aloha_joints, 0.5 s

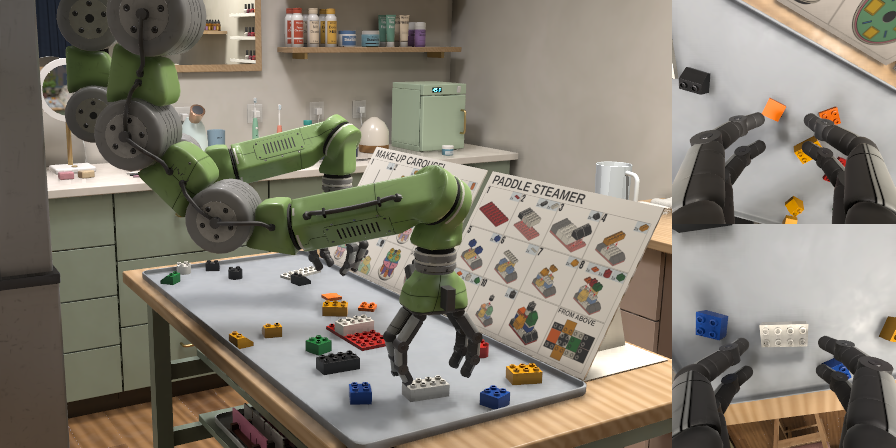R joints 36 -12 46 69 133 130 105, 400 -432 875, 0 1 -100, 99 -15 0, 77, tips 18 -47 147, 18 46 146, -18 46 146, -18 -46 146. L joints -18 -1 47 57 133 130 -94, 508 58 901, 0 0 -100, 42 -91 0, 43, tips 18 29 147, 18 -30 146, -18 -30 147, -18 30 147. Torso joints 790. Base. Camera -285 -1401 1348, 47 86 -21, 88 -48 0
[-0.311, -0.017, 0.826, 0.994, 2.328, 2.266, -1.649, 0.34, 0.018, 0.029, 0.147, 0.018, -0.030, 0.146, -0.018, -0.030, 0.147, -0.018, 0.030, 0.147, 0.636, -0.204, 0.804, 1.201, 2.327, 2.267, 1.838, 0.61, 0.018, -0.047, 0.147, 0.018, 0.046, 0.146, -0.018, 0.046, 0.146, -0.018, -0.046, 0.146, 0.790, 0.000, 0.000, 0.000]

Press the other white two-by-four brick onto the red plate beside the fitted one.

[-0.311, -0.017, 0.826, 0.994, 2.328, 2.267, -1.649, 0.34, 0.018, 0.029, 0.147, 0.018, -0.030, 0.146, -0.018, -0.030, 0.147, -0.018, 0.030, 0.147, 0.636, -0.173, 0.722, 1.191, 2.391, 2.165, 1.901, 0.61, 0.018, -0.046, 0.147, 0.018, 0.046, 0.147, -0.018, 0.046, 0.147, -0.018, -0.046, 0.147, 0.790, 0.000, 0.000, 0.000]
